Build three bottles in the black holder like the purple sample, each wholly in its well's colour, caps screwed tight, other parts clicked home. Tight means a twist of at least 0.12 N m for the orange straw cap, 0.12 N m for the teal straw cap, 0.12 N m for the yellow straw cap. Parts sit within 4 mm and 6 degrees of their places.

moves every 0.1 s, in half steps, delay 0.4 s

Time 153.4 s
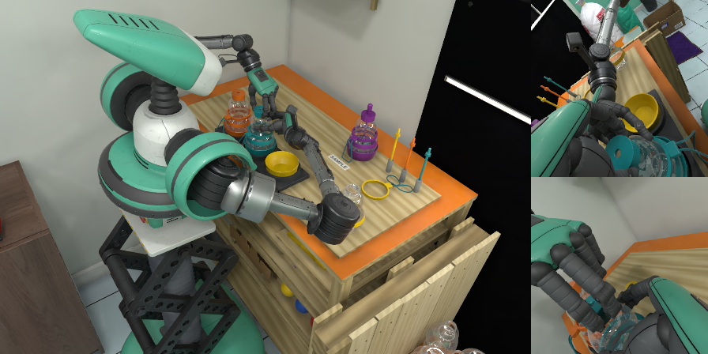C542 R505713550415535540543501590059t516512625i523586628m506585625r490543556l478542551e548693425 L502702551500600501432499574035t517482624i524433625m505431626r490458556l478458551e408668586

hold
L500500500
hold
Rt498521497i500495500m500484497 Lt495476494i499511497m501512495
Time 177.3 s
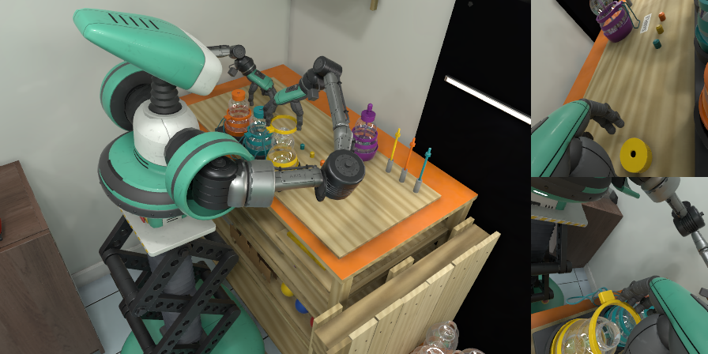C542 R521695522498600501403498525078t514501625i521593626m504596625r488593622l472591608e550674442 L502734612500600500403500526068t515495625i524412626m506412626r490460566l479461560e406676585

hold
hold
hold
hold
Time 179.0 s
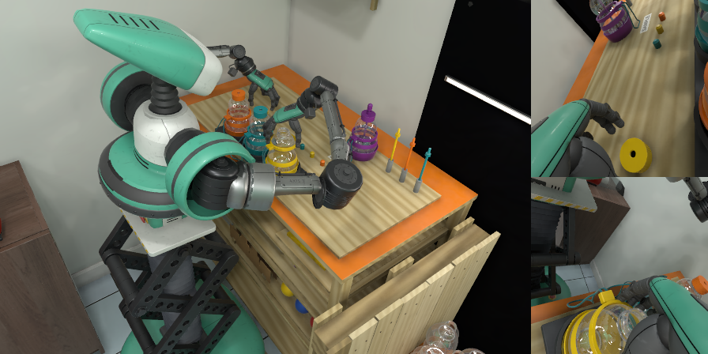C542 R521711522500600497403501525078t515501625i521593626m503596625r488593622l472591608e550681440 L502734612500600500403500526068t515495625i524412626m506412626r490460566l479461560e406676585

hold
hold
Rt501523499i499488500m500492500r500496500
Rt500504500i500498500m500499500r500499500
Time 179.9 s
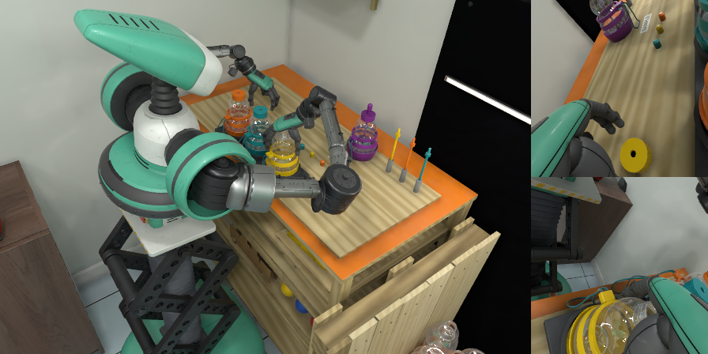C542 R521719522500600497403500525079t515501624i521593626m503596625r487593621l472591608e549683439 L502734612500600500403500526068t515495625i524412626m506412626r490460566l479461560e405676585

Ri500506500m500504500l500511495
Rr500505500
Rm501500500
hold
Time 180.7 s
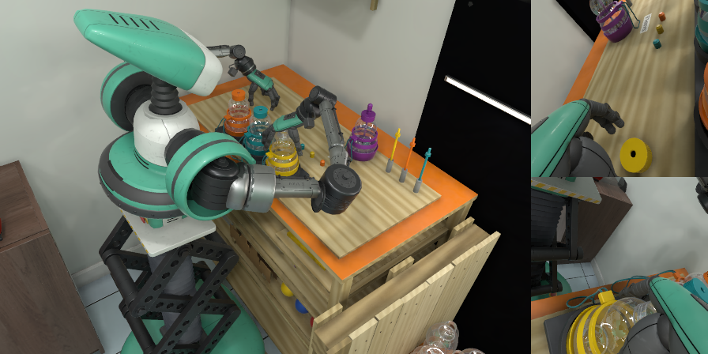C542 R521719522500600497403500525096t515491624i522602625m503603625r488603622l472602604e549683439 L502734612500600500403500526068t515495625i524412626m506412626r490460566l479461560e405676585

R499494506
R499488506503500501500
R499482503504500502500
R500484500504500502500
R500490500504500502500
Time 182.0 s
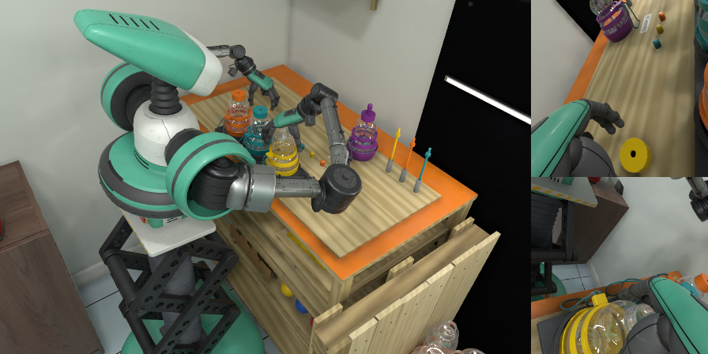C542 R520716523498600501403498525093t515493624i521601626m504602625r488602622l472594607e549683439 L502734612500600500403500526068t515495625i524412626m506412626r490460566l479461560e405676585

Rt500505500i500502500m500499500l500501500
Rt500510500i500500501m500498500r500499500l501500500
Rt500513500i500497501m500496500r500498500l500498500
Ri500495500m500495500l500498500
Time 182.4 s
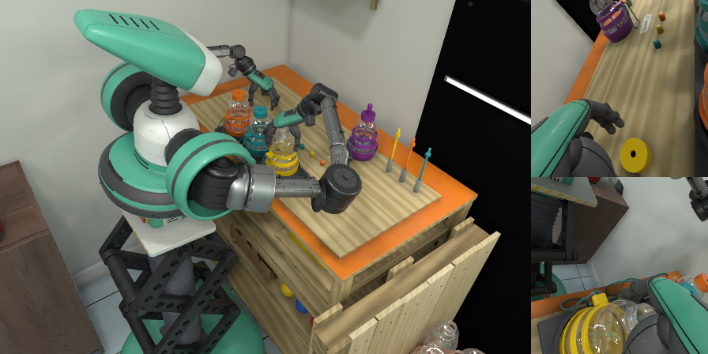C542 R520716523498600500403498525070t515505624i521590626m504589625r488587622l472588609e549683439 L502734612500600500403500526068t515495625i524412626m506412626r490460566l479461560e405676585

Rm500493499
Rm500492499r500498500
Rt500509499i500497500l500499500
Rt500510499i500497500
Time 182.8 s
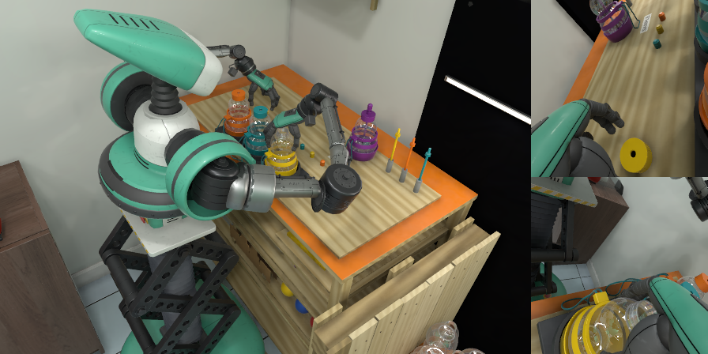C542 R520716523498600500403498525063t515511625i521590626m504589625r488586622l473587609e549683439 L502734612500600500403500526068t515495625i524412626m506412626r490460566l479461560e405676585

Ri500497500r500498500l500499500
Rt500508499m500495500
R499504498t500504500i499500500m500496500
R500518500t499503500i500501500r500499500
R500528500t499502500m500497500
R500530500t499500500i500503500
R500534500m500499500
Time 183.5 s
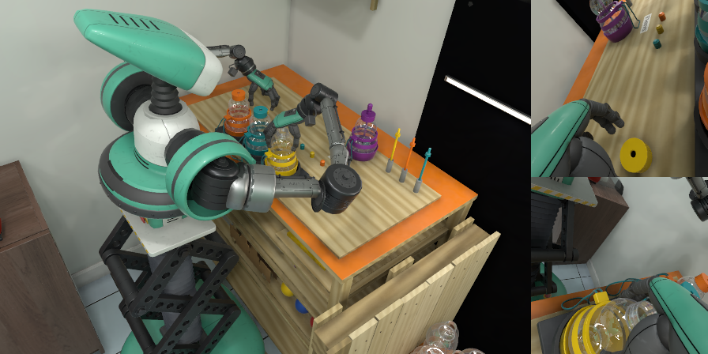C542 R520716523498600500403498525060t515512624i521587626m504587625r488584622l472585609e549683439 L502734612500600500403500526068t515495625i524412626m506412626r490460566l479461560e405676585

hold
hold
R503516501i500502500
R502502499t500501500i500501500
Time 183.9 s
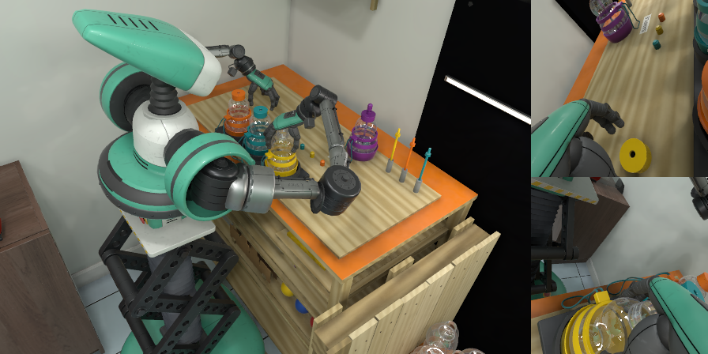C542 R520718523499600501403499525061t515511624i521588626m504585625r488583622l472585609e549684439 L502734612500600500403500526068t515495625i524412626m506412626r490460566l479461560e406676585

R502500499t500499500
Rt500498500i500501500m500501500r500501500l500501500
Rt500497500i500502500m500501500r500503500l500503500
R500498500t500496500i500503500m500503500r500504500l500503500
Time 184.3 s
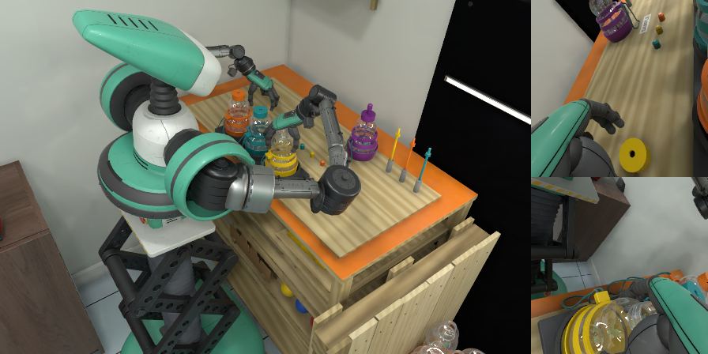C542 R520718523500600501403499525061t515511624i521589626m504585625r488583622l472585609e549683439 L502734612500600500403500526068t515495625i524412626m506412626r490460566l479461560e406676585

R502484499t500493500i500505500m500506500r500506500l501502500
R502466499t500484500i500510500m500513500r500512500l500507498
R500442500t500483500i500513499m500514500r500516500l500513495e504470507
R500426500t500487499m500511500r500513500l499512495e506458513
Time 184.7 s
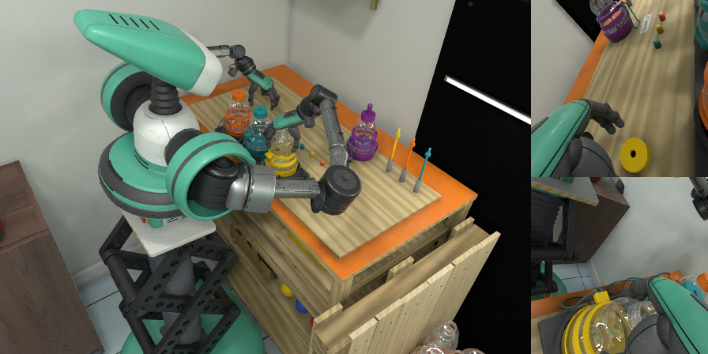C542 R520717523499600500403499525062t515510624i521590626m504586625r488584622l472587609e549684439 L502734612500600500403500526068t515495625i524412626m506412626r490460566l479461560e405676585

R503412501494508502500i500504499m500506500l500508496
R506412498486518504500
R515432498475534509500i501500500
R526464496466550514500i500499500
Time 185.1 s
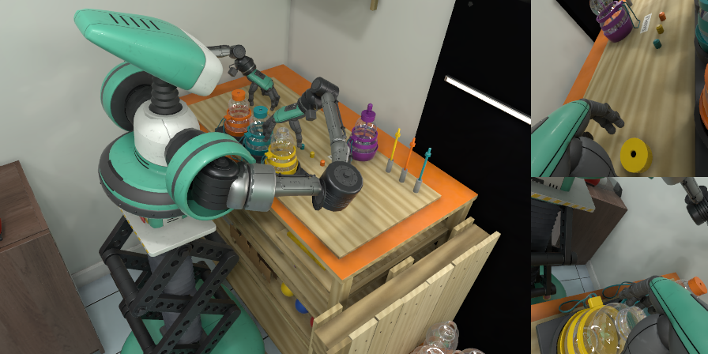C542 R520711523498600500403498525090t515495624i521602626m504599625r488598622l472596607e550681440 L502734612500600500403500526068t515495625i524412626m506412626r490460566l479461560e405676585

R533484493463560521500
R537490491464562525500
R536494489466560528500e507500470
R536496489470560531500e508504460
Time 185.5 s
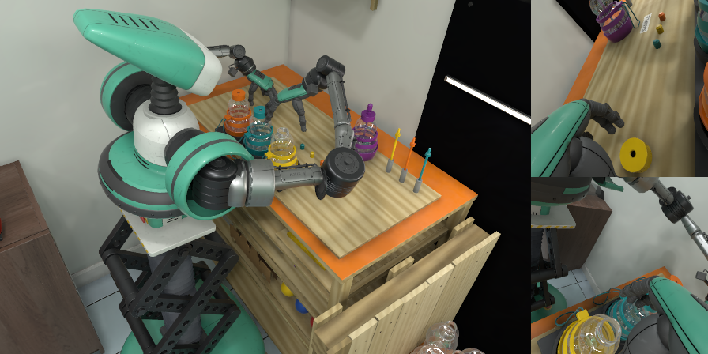C542 R522694523493599489409498541096t515489623i521605625m504604625r488604622l472603603e550673442 L502734612500600500403500526068t515495625i524412626m506412626r490460566l479461560e405676585

R537498488475562535500e507512451
R538504485478562537500e505522440
R535512485482560539500e502526432
R531522485486560542500e497532424
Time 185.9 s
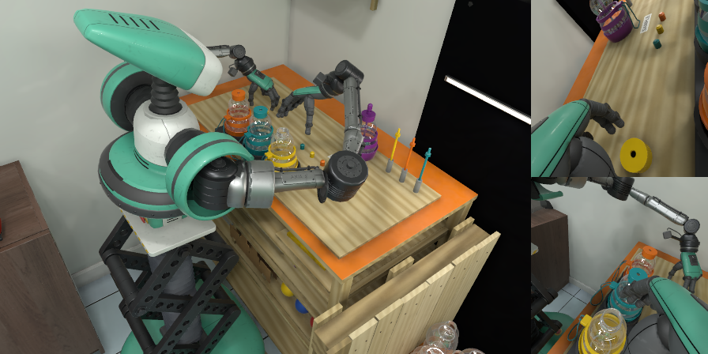C542 R528692520468591474435499576096t515489623i521604624m504604625r488604622l472603603e551672438 L502734612500600500403500526068t515495625i524412626m506412626r490460566l479461560e405676585

R525530487492560543500e492536415
R516534488496562543500
R508540490500562545500
R504538491503560543500
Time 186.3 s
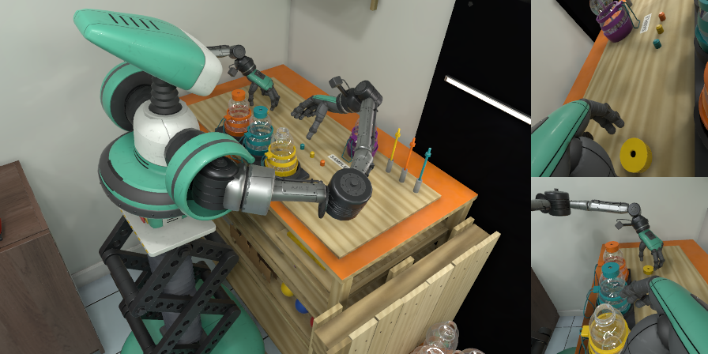C542 R535693518435574483473499596096t515489623i521604624m504604625r488604622l472603603e552675427 L502734612500600500403500526068t515495625i524412626m506412626r490460566l479461560e405676585

R499540491507552538500
R497538495509544530500
R494538499506526517500
R494534502
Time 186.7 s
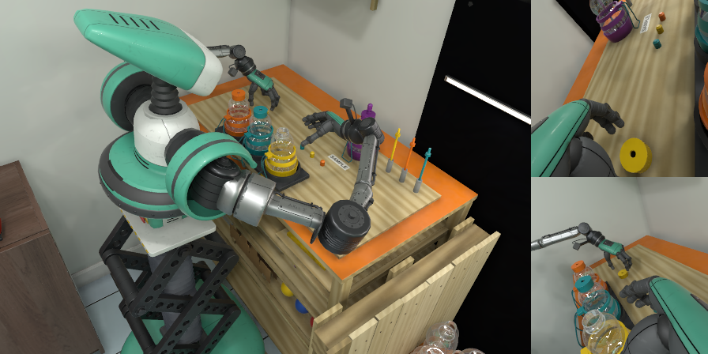C542 R537698517416554510511499599096t515489623i521604624m504604625r488604622l472603603e550683409 L502734612500600500403500526068t515495625i524412626m506412626r490460566l479461560e405676585

R495522503
hold
hold
hold
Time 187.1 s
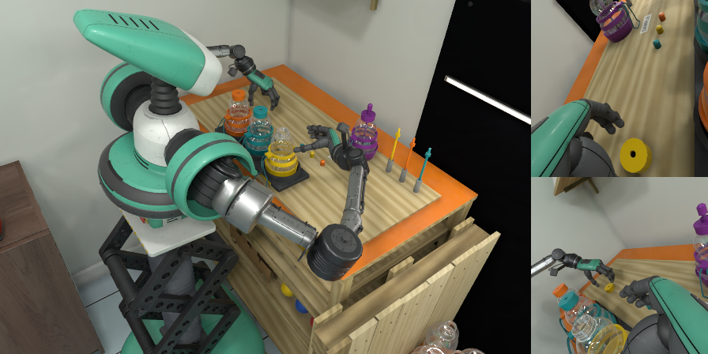C542 R536706517414534539541500591096t515489623i521604624m504604625r488604622l472603603e544688396 L502734612500600500403500526068t515495625i524412626m506412626r490460566l479461560e405676585

hold
Rr500499500
Ri501501500m501501500r500480500l500492504
Rt500499500i502502500m502501500r501449485l503463505
Ri503501500m502502500r502443459l507440485
Rt500499500i502500500r502463448l506449457
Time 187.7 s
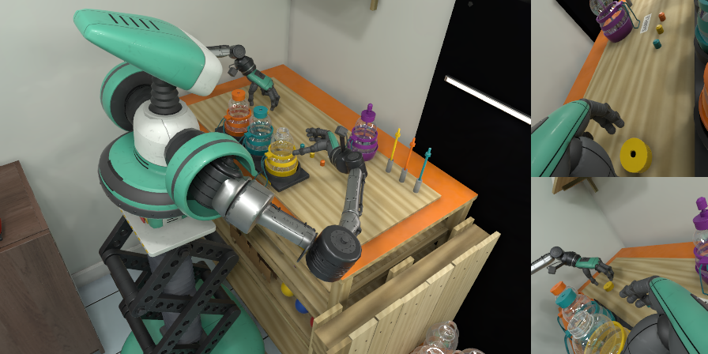C542 R535708517414534538541500591096t515489623i521604624m504604625r488604622l472603603e543689396 L502734612500600500403500526068t515495625i524412626m506412626r490460566l479461560e405676585

Rr502488463l504478458
Rl500499476
Rr500500496l500500493
Rl500500498 L500502500t500498500i500502500m501503500
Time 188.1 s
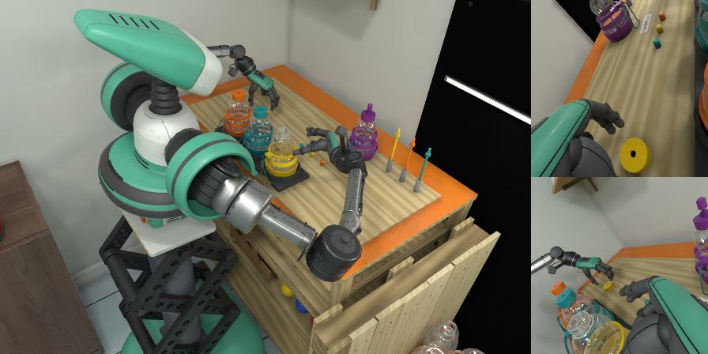C542 R535708517414534538541500591096t515488623i523606624m506605625r488552604l475561606e543689396 L502734612500600500403500526068t515495625i524412626m506412626r490460566l479461560e405676585

Rl500500498 L499514498t500496500i500504500m501505500
L499528498i500504500m500505499
Rl500500498 L497534499t500496500i500504500m500505499
L498532501t500497500i500505500m500505500
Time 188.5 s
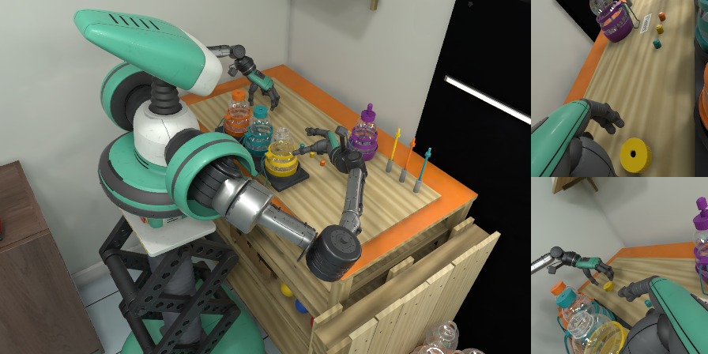C542 R535708517414534538541500591096t515488623i524604625m506606625r490540567l479539564e543689396 L502734612500600500403500526068t515495625i524412626m506412626r490460566l479461560e405676585

L500526500t500496500m500505500
L500518500t500496500i500505500m500505500
L500510500t500496500i500505500m500505500
Lt500496500i500505500m500505500
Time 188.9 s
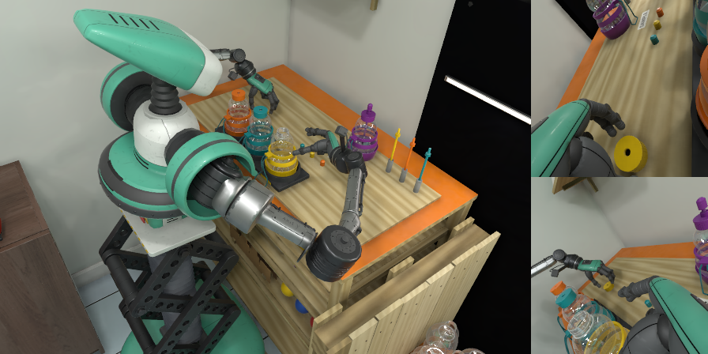C542 R535708517414534538541500591096t515488623i524604625m506606625r490540567l478539561e543689396 L502739612500600500403500526059t515491625i524416626m506418625r490460566l479461560e406677585

Lt500496500i500506500m500505500
Lt500496500i500506500m500505500
Lt500495500i500506500m500505500
Lt500499500i500501500m500501500
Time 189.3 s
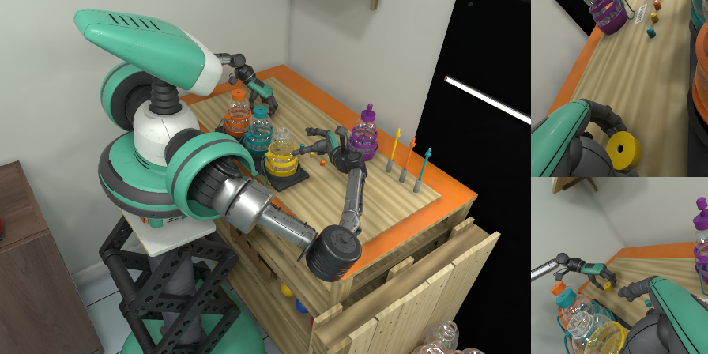C542 R535708517414534538541500591096t515488623i524604625m506606625r490540567l478539560e543689396 L502743612500600500403500526048t515486625i524422626m506424625r490460566l479461560e406679585

Lt501486498i499506499m500506498r500499499l500500499
Lt502472493i498512496m500512495r500500497l500500497
Lt503463488i498518495m499517493l501500497
Lr500500497
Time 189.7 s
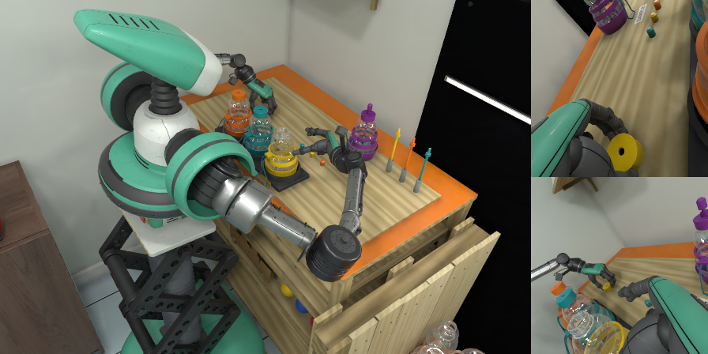C542 R535708517414534538541500591096t515488623i524604625m506606625r490540567l478539560e543689396 L502743612500600500403500526040t515484625i524429626m506429626r490460566l479461560e407679585

Lt503464488i498519494m499518493r500500497l501499497
Li497520494r500500497
Lt502465488r500500497l500500498
R493502504t500505501i500496500m500495500 L499490498r500500497l500500498
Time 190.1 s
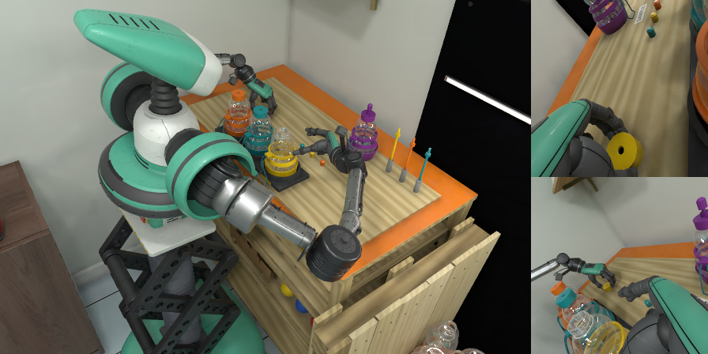C542 R535708517414534538541500591096t515488623i524604625m506606625r490540567l478539560e543689396 L502743612500600500403500526036t516481624i524429625m506430625r490460564l479461557e407679585

R482506509i500496500e501498502 L501472497499498498500
R468512513t500505501i500498500m500495500e502500503 L507452484499494498500
R460514516t500506500m500495500 L517442463500484500500r499499498l500499499
R454516517t500506500m500495500 L530438439500476500500
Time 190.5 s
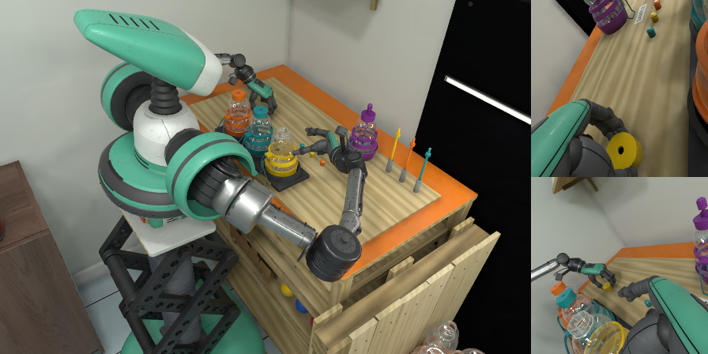C542 R535708517414534538541500591096t515488623i524603625m506606625r490540567l478539560e543689396 L502743612500600500403500526036t515481624i524429625m505430625r491460560l479461554e407679585

R453516520t500505500i500505498m500495500 L540436421500468500500e492472503
R460514518t500506500i500508498m500495500 L544438409500466500500r500498499l500499499
R470512512t500506500m500495500 L546440405500466500500
R483506506t500506500m500495500 L545442403498466501500
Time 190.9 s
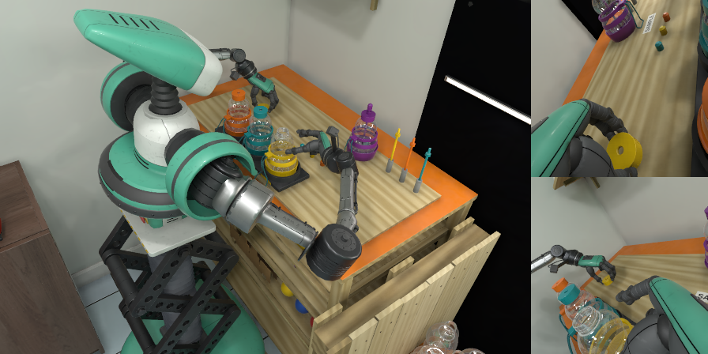C542 R530710520414534538541500591088t515495624i523595627m506600625r490540567l478539560e544690397 L503735608500600500402500521036t515481624i524429625m505430625r490460558l479460552e404676585

Rt500505500m500495500 L541440403498464501500
R498500501t500505500m500495500 L534440400500464500500
Rt500505500m501500500 L527440400500464500500
Rt500512500i500495502m500494500r500500498l501500498 L519440398500464500500
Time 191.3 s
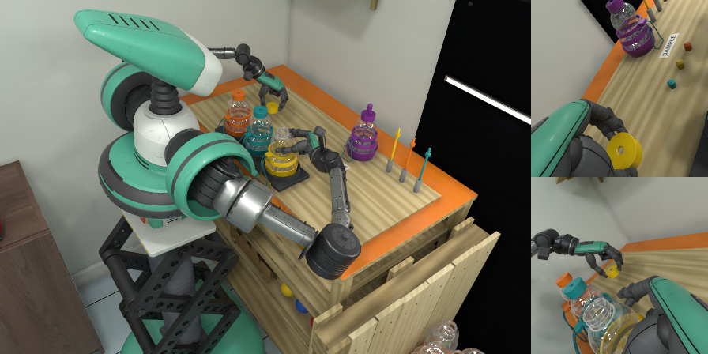C542 R522713523414534538541500591079t515503624i523601626m506593625r490540567l478539560e544692399 L512723591500600501400500499036t515481624i524429625m505430625r490458556l478459551e404672586

Rt501526497i500487503m500487498r500500497l501500497 L513438397498464501500e568476500
Rt502535494i499482504m500480497r500500497 L507440394498466501500e577468494
Rt502532494m500479496r500500497l501500497 L501442396500466500500
Rt502533492i499489500m500474495r500500497 L495444394500466500500
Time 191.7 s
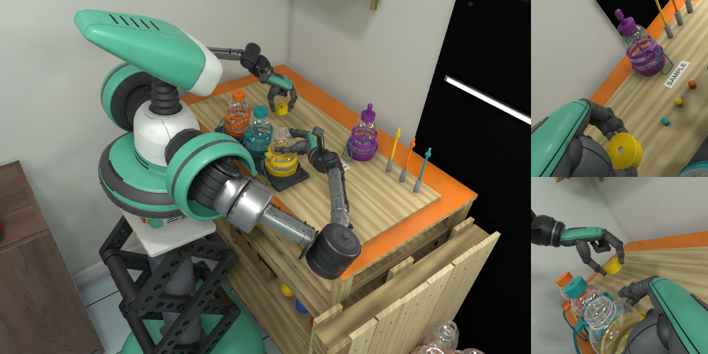C542 R521714524414534538541500591074t515507624i523603625m506591625r490540566l478539560e544692400 L520709569500600501404500471036t515481624i524429625m505430625r490458556l478458551e414670587

Ri500488500m500473495r500500497l501500498 L492446394498464501500
Rt501533491r500500497l500500498 L493462398498466501500
Rt501533492i500491500l500500498 L492486408498470501500e584460461
Rr500501497l500500498 L494510430498480501500e557456467
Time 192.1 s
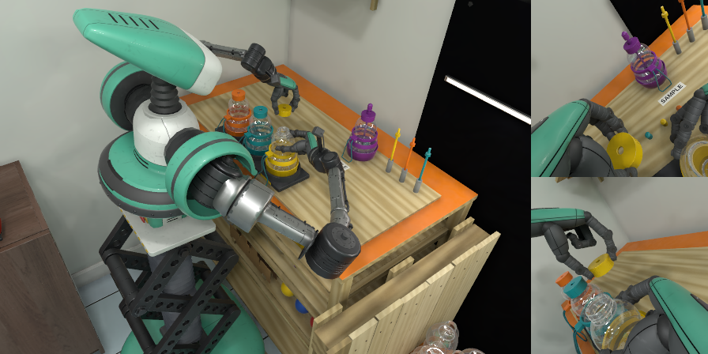C542 R521714524414534538541500591062t516514625i523591628m506591625r490540562l479539556e544692400 L521697548501600501414501449036t515481624i524429625m505430625r490458556l478458551e429664585

L495526463501488502500e528462480
Rl500501498 L498526489e506478494
Le501492497
Rr499501499l500501499
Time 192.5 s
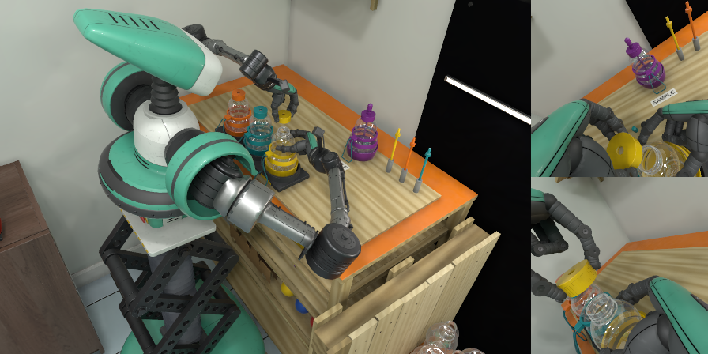C542 R521714524414534538541500591059t516514624i523588628m506589625r490540559l479539554e544692400 L520691528501600500427501431036t515481624i524429625m505430625r490458556l478458551e448658579

L500498500t501465488m501518493r500499499
hold
Rr500501499l500501499 L500502500
L503508505
